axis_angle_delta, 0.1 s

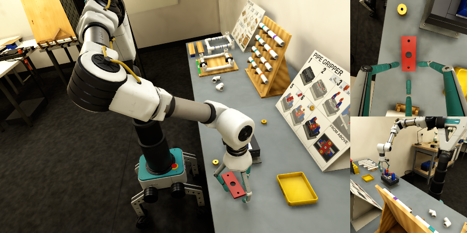R 364 -549 28, 0 0 -100, 95 -31 0, 61, tips 0 -37 199, 32 19 200, -32 19 199. Base. Camera 251 -1018 740, -7 80 -59, 98 -6 -19

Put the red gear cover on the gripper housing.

position: 0.0 0.1 -0.3; rotation: 0.12 0.06 -0.99 0.2; gripper: 6.2; thumb: 0.0 0.0 0.0; index: 0.0 0.0 0.0; middle: 0.0 0.0 0.0
base: 0.0 0.0 0.0
